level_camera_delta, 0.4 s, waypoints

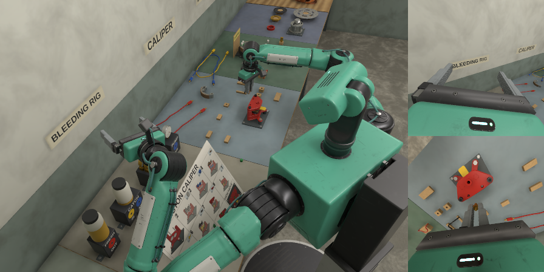R 165 941 1239, -1 100 1, -74 0 -67, 11. L -258 600 640, -66 7 75, 74 22 64, 110. Base. Camera 1099, -4 71 70, 100 6 0

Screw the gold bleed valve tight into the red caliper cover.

R543511469499474499489 L500500500500500500500 B500500500
